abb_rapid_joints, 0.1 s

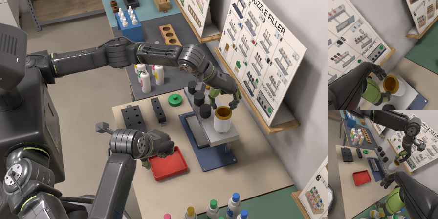R joints 118 72 -92 130 -80 69 -159, 371 -202 316, -1 0 -100, 76 65 -1, 45, tips 15 17 124, 24 77 125, 7 77 125, -10 40 65, -21 39 59. L joints 90 1 -67 55 54 -78 37, 645 -50 288, 1 -2 -100, -97 25 -1, 40, tips 15 -19 124, 24 -74 126, 6 -73 126, -10 -40 66, -21 -39 59. Torso joints 387. Base. Camera 284 -775 1151, 15 66 -74, 96 -27 -5
T_ROB_R: MoveAbsJ [117.9,72.0,-91.9,129.8,-79.7,68.7,-159.1], vmax, fine, tool0;
T_ROB_R: g_MoveTo 44.8;
T_ROB_R: Set_thumb [15.2,16.9,124.0];
T_ROB_R: Set_index [23.9,76.7,125.4];
T_ROB_R: Set_middle [6.5,76.8,125.4];
T_ROB_R: Set_ring [-9.5,39.8,65.5];
T_ROB_R: Set_little [-21.2,38.7,59.4];
T_ROB_L: MoveAbsJ [89.9,0.6,-66.7,55.0,54.2,-77.9,36.6], vmax, fine, tool0;
T_ROB_L: g_MoveTo 40.0;
T_ROB_L: Set_thumb [15.1,-18.6,124.4];
T_ROB_L: Set_index [24.2,-74.2,125.8];
T_ROB_L: Set_middle [6.4,-73.1,125.5];
T_ROB_L: Set_ring [-9.7,-40.0,65.9];
T_ROB_L: Set_little [-21.1,-38.9,59.4];
Set_torso [387.3];
Set_base [0.0,0.0,0.0];

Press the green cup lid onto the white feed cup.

T_ROB_R: MoveAbsJ [117.9,71.8,-91.9,129.7,-79.7,68.7,-159.0], vmax, fine, tool0;
T_ROB_R: g_MoveTo 45.2;
T_ROB_R: Set_thumb [15.3,16.8,124.0];
T_ROB_R: Set_index [24.1,76.7,125.4];
T_ROB_R: Set_middle [6.6,77.4,125.5];
T_ROB_R: Set_ring [-9.5,39.8,65.6];
T_ROB_R: Set_little [-20.8,38.9,58.9];
T_ROB_L: MoveAbsJ [89.0,6.9,-65.3,61.4,55.0,-80.0,36.0], vmax, fine, tool0;
T_ROB_L: g_MoveTo 34.1;
T_ROB_L: Set_thumb [15.1,-25.6,123.4];
T_ROB_L: Set_index [23.2,-69.2,124.8];
T_ROB_L: Set_middle [6.4,-69.1,124.5];
T_ROB_L: Set_ring [-9.7,-41.0,63.9];
T_ROB_L: Set_little [-21.1,-38.9,57.4];
